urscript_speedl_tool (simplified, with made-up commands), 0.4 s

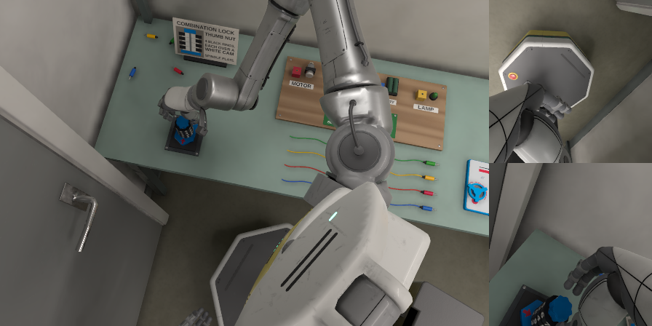R -165 1009 425, 0 100 0, -94 0 34, 47, tips 13 19 134, 26 82 135, 7 82 135, -11 43 71. L -123 1192 -96, 63 -2 78, -13 -99 9, 104, tips 9 10 133, 25 -112 135, 6 -113 135, -11 -113 131. Base. Camera 1920, 1 96 28, 100 -1 0

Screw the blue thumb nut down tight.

right: speedl(in_tool([0.004, 0.000, -0.145, 0.00, -0.02, 0.02]), a=5)
right: rq_move(120)
right: set_thumb([0.000, -0.002, 0.000])
right: set_index([0.000, 0.004, 0.000])
right: set_middle([0.000, 0.004, 0.000])
right: set_ring([0.000, 0.000, 0.000])
left: speedl(in_tool([0.000, 0.000, 0.000, 0.00, 0.00, 0.00]), a=5)
left: rq_move(0)
left: set_thumb([0.000, 0.000, 0.000])
left: set_index([0.000, 0.000, 0.000])
left: set_middle([0.000, 0.000, 0.000])
left: set_ring([0.000, 0.000, 0.000])
set_base([0.000, 0.000, 0.000])
